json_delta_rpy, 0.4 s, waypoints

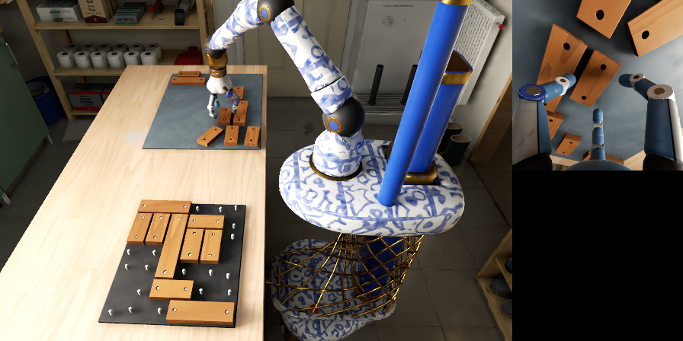R 441 -335 47, 0 0 -100, 100 -2 0, 73, tips 0 -45 147, 38 22 147, -38 22 147. Base. Camera 271 837 822, 3 -73 -68, -100 -2 -1

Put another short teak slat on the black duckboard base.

{"arm": {"position": {"x": 4.0, "y": 0.1, "z": -6.0}, "thumb": {"thumb_x": 0.0, "thumb_y": 0.7, "thumb_z": -0.6}, "index": {"index_x": -0.7, "index_y": 0.7, "index_z": -0.4}, "middle": {"middle_x": 0.5, "middle_y": -0.1, "middle_z": -0.3}}, "base": {"forward": 0.0, "left": 0.5, "turn_left": 0.0}}
